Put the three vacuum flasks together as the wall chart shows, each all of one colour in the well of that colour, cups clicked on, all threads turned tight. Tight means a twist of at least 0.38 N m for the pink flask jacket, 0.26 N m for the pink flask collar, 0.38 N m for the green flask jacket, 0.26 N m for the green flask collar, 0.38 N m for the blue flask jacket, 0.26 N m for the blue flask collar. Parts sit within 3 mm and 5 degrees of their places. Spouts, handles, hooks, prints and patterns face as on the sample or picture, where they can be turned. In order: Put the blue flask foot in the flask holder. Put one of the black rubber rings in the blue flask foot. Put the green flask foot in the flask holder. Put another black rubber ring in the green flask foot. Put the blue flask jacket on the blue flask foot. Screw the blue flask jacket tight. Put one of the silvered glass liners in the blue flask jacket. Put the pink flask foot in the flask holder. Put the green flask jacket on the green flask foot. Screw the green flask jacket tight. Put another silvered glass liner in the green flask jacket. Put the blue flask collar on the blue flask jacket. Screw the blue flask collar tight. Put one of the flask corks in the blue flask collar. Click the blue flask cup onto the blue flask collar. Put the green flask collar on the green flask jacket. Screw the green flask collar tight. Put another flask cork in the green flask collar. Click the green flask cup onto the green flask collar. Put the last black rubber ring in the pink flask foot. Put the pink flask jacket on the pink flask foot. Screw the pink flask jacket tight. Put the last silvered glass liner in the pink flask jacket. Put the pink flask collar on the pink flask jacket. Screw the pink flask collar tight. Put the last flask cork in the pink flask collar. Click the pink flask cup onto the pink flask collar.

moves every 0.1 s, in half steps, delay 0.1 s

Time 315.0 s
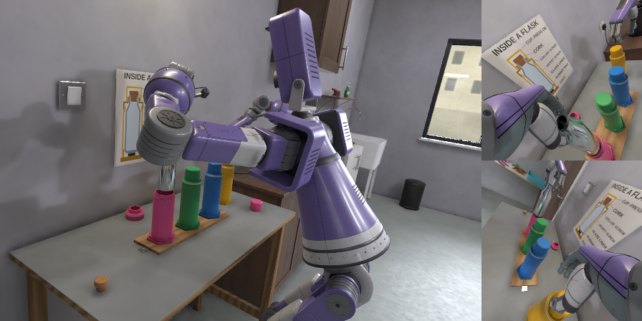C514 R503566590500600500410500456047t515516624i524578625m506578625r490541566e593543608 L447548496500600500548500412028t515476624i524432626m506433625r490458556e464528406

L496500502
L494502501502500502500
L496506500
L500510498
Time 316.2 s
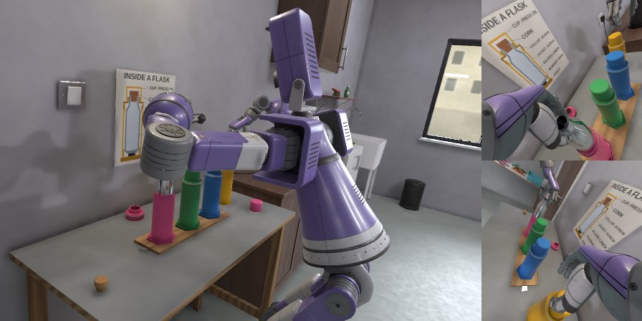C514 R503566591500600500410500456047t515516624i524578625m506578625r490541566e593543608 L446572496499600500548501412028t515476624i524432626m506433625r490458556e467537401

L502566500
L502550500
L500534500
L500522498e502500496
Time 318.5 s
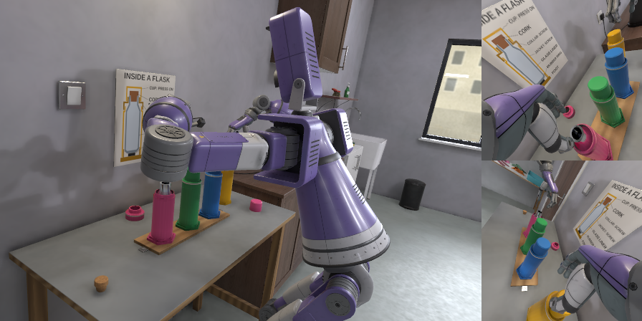C514 R503566590500600500410500456047t515516624i524578625m506578625r490541566e593542608 L446570496500600500548500412049t515485624i524421626m506422625r490460565e466536401

hold
L500500500 B500505500
B501513500
B502521500
B502526500
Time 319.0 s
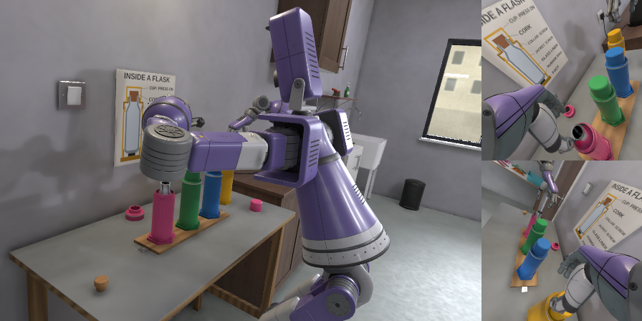C514 R502566588500600500410500456047t515516624i524578625m506578625r490541566e590542604 L445570494500600500548500412049t515485624i524421626m506422625r490460566e464536397

B501526500
B501523500
B501517500
B501509500
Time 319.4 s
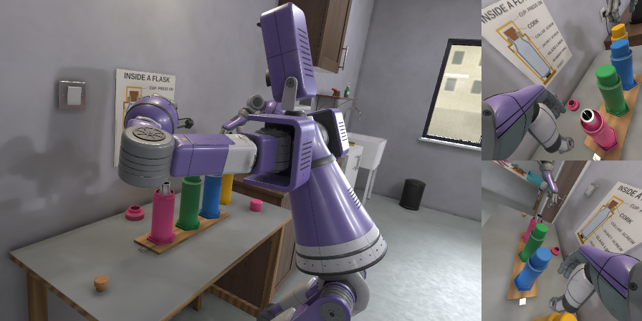C514 R495566579500600500410500456047t515516624i524578625m506578625r490541566e584542595 L438570484500600500548500412049t515485624i524421626m506422625r490460566e458536389

hold
hold
hold
hold
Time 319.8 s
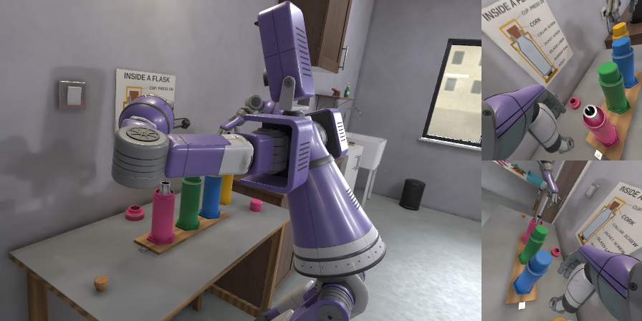C514 R495566578500600500410500456047t515516624i524578625m506578625r490541566e584542595 L438570484500600500548500412049t515485624i524421626m506422625r490460566e458536389

hold
hold
hold
hold
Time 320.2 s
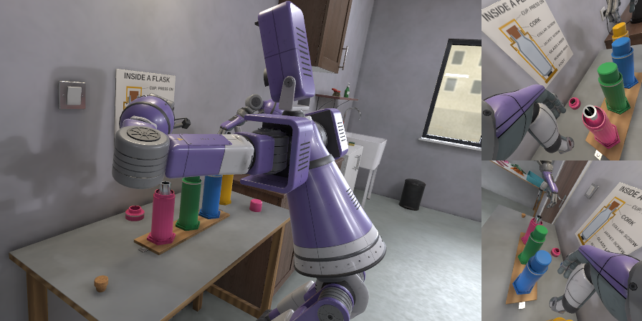C514 R494566578500600500410500456047t515516624i524578625m506578625r490541566e584542595 L438570483500600500548500412049t515485624i524421626m506422625r490460566e458536389

Le502488496
Le502480498
Le502476498
Le502474498
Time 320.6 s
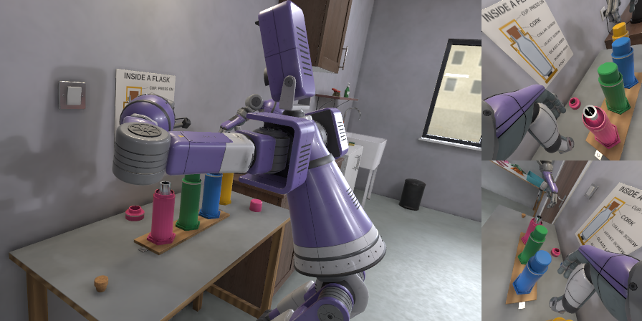C514 R494566578500600500410500456047t515516624i524578625m506578625r490541566e584542595 L438570483500600500548500412049t515485624i524421626m506422625r490460566e458532388

Le504472496
Re502494500 Le504472496
Le506472499
Le506474499
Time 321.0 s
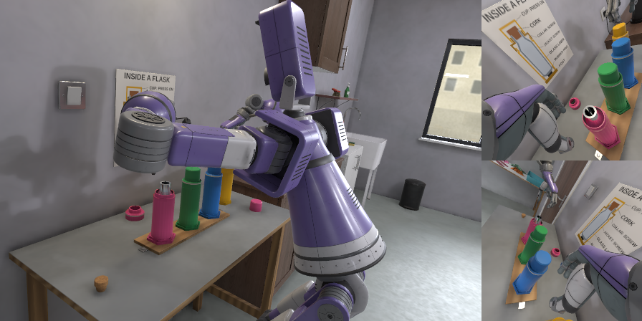C514 R494566578500600500410500455047t515516624i524578625m506578625r490541566e584542595 L437570483500600500548500412049t515485624i524421626m506422625r490460566e459526388

Le506470499
Le506470501
Le506468505
Le508466503
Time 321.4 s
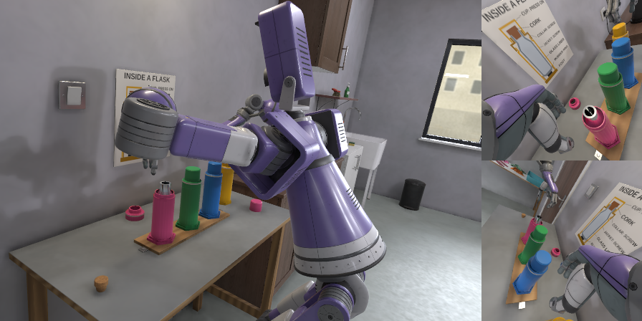C514 R494566578500600500410500456047t515516624i524578625m506578625r490541566e584541595 L438570483500600500548500412049t515485624i524421626m506422625r490460566e460519388

Le508466505
Le510460505
hold
hold
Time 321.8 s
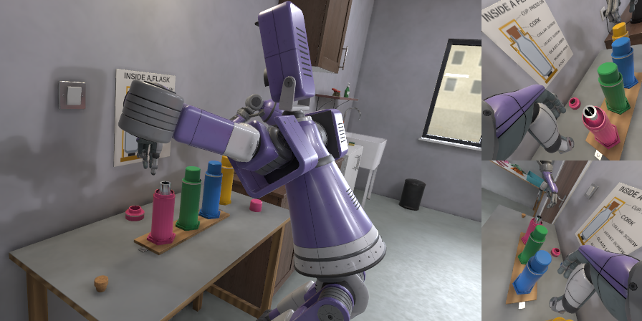C514 R494566578500600500410500456047t515516624i524578625m506578625r490541566e584541595 L438570483500600500548500412049t515485624i524421626m506422625r490460566e462512389

hold
hold
L495512512500504500500t500503500i500497500m500497500
L487524525500506500500t500509500i500491500m500491500e479506524
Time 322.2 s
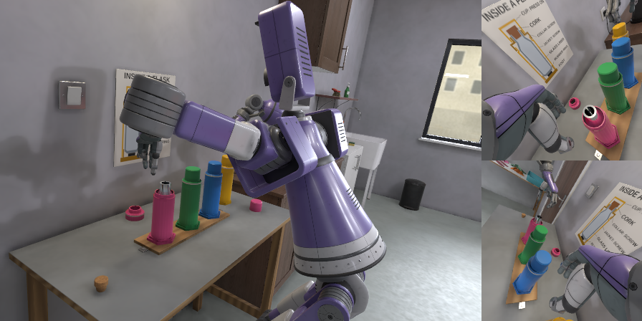C514 R494566578500600500410500456047t515516624i524578625m506578625r490541566e584541595 L437571484500600500547500412049t515485624i524421626m506421625r490460566e461512390

L480540540500508500500t500514500i500486500m500486500e466516539
L473550549500508500500t500515500i500485500m500485500e459524550
L468558557500508500500e456530556
L468562559500506500500e457536564
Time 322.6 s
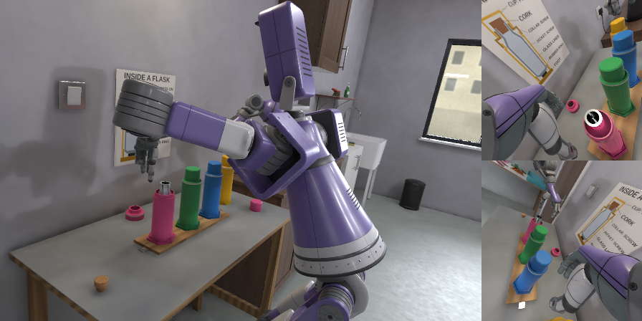C514 R494566578500600500410500456047t515516624i524578625m506578625r490541566e584542595 L432581494500600499542499409082t515501624i524404626m506405625r490460566e453517400

L467564563502508500500e463524567
L467564565502508502500e466520573
L467562563502508502500e470520575
L467562563502508500500e476526576
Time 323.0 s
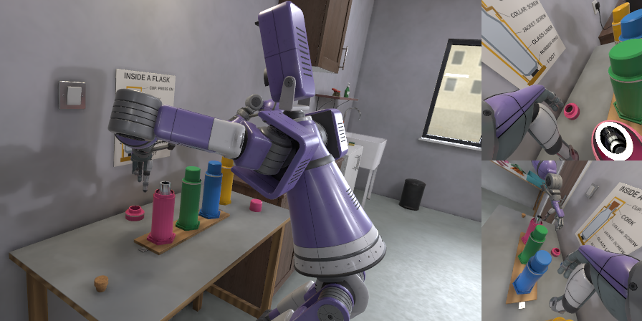C514 R494566578500600500410500456047t515516624i524578625m506578625r490541566e584542595 L425595508500600500536500407085t515503624i524403626m506404625r490460566e446522416

L465564563500506500500
L465560563502506502500
L466562561502508502500
L465562563502508502500
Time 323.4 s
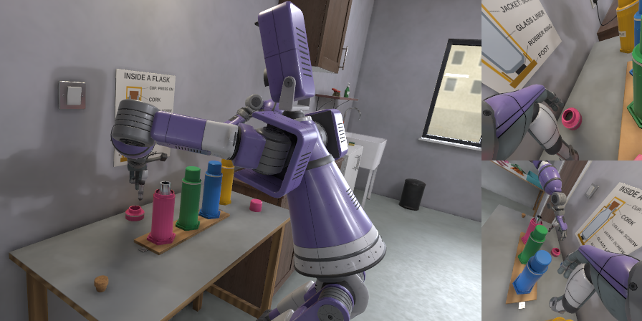C514 R494566578500600500410500456047t515516624i524578625m506578625r490541566e584542595 L418608522501600500531500405085t515503624i524403626m506404625r490460566e442531433

L468558559500508502500
L470554553500506502500
L475544544502506502500
L481530532502508500500
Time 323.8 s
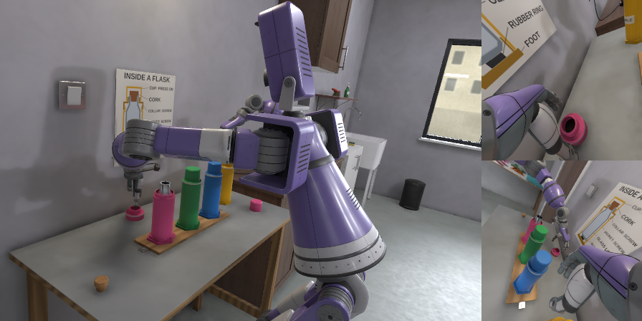C514 R494566578500600500410500456047t515516624i524578625m506578625r490541566e584542595 L412620533500600500526500403085t515503624i524403626m506404625r490460566e443543447

L488514515
L498504504
hold
hold
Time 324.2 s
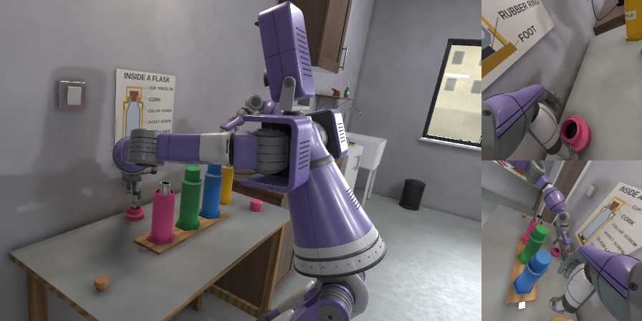C514 R494566578500600500410500456047t515516624i524578625m506578625r490541566e584542595 L411622535500600500524500403085t515503624i524403626m506404625r490460566e444546449

hold
hold
L498518500i500501499
L498538502500500502500t500497500m500503500
L500550502t500496500i499500500m500502500
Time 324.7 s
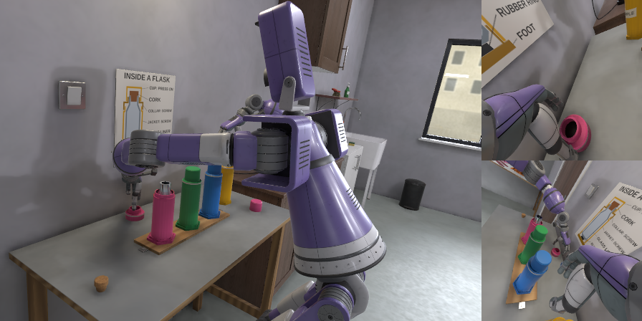C514 R494566578500600500410500456047t515516624i524578625m506578625r490541566e584542595 L410626535500600500524500403083t515502624i524404625m506404625r490460566e444549450

L498550502t500488501i499504501m500506500r500500499e510528517
L498542500t500496500i500506500r500500501
L500528500t500496500i500504500m500505500
L500514500t500498499i500503499m500505500r500500501
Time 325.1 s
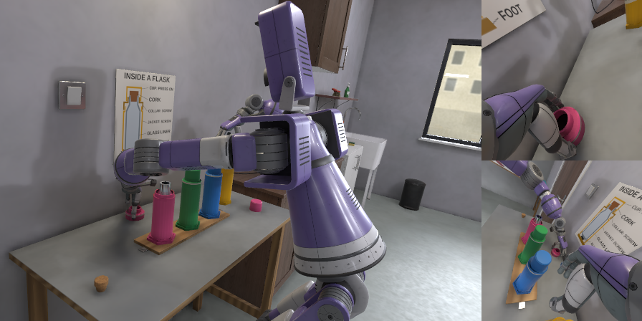C514 R494566578500600500410500456047t515516624i524578625m506578625r490541566e584542595 L410635536500600500524500403071t515495625i524409625m506410625r490460566e446555453

Lt500496500i500505500m500505500
Lt500501500m501500500
Lt500498500i500502500m500501500
Lt500486500i500505501m500505500r500500498
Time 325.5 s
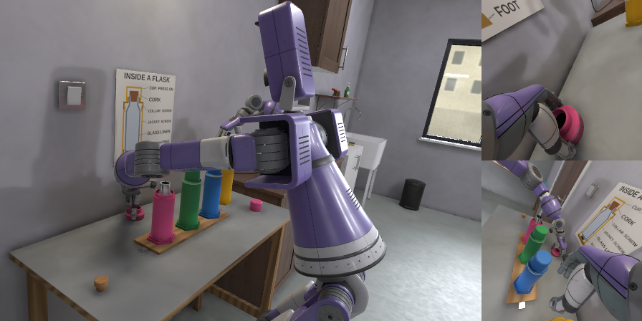C514 R494566578500600500410500456047t515516624i524578625m506578625r490541566e584542595 L410635536499600500524500403069t515496624i524412625m506412625r490460566e446555453

Lt501475498i499510500m500510499r500500497
Lt502471497i499514500m500513498r500500497
Lr500500497
L500498500i499515499m500514497r500500497
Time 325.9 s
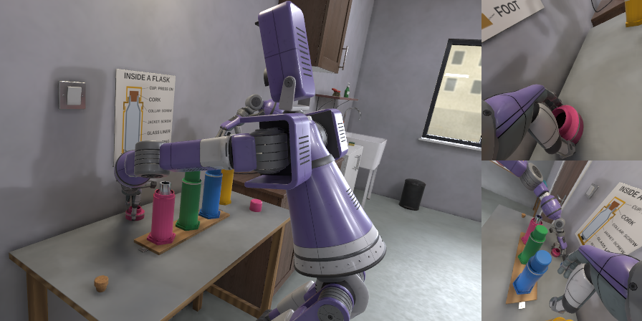C514 R494566578500600500410500456047t515516624i524578625m506578625r490541566e584542595 L410635536499600500524500403065t515492624i524412626m506413625r490460563e446555453

L500494500500496500500m500514498r500500497
L504484498500484500500r500500497
L509474495500470500500
L515460489500464500500t502472496m500513498r500499497e485428490
